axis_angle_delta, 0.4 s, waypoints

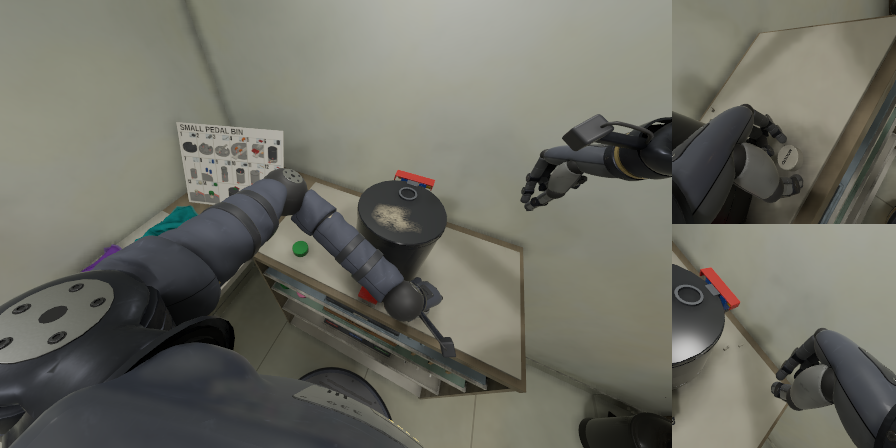R 531 -171 350, -1 0 -100, 96 29 -1, 0, tips 15 38 125, 16 56 125, 7 44 74, -10 40 66, -22 39 59. L 392 -89 28, 0 0 -100, -84 54 0, 30, tips 15 -16 124, 15 -77 125, 6 -43 75, -10 -40 66, -22 -39 59. Base. Camera 120 31 640, 58 26 -77, 41 -91 0

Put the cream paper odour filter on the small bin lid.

right position: 0.0 0.0 0.0; thumb: 0.0 0.0 0.0; index: 0.0 0.0 0.0; middle: 0.0 0.0 -0.1; ring: 0.0 0.1 0.0; little: 0.0 0.0 -0.1
left position: 0.0 0.1 0.0; gripper: 1.8; thumb: 0.0 -0.9 0.0; index: 0.0 0.9 0.0; middle: 0.0 0.0 0.0; ring: 0.0 0.0 0.0; little: 0.0 0.0 0.0
